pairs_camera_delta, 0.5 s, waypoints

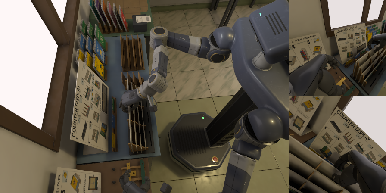R -78 65 884, -11 50 86, -99 5 -16, 13, tips 15 33 125, 24 61 125, 6 61 125, -10 41 64, -21 38 59. L -29 312 683, 8 -8 99, 97 25 -6, 57, tips 15 -11 124, 24 -82 125, 6 -83 125, -10 -40 66, -22 -39 60. Base. Camera 1750, -1 -49 -87

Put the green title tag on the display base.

R: position x=+8 y=-20 z=-36 grip=+1 thumb thumb_x=+0 thumb_y=+0 thumb_z=+0 index index_x=+0 index_y=+0 index_z=+0 middle middle_x=+0 middle_y=+0 middle_z=+0 ring ring_x=+0 ring_y=+0 ring_z=+2 little little_x=+0 little_y=+1 little_z=+0 | L: position x=+0 y=+0 z=+0 grip=+1 thumb thumb_x=+0 thumb_y=+0 thumb_z=+0 middle middle_x=+0 middle_y=+0 middle_z=+0 little little_x=+0 little_y=+0 little_z=+0 | base forward=+0 left=+0 turn_left=+0.0
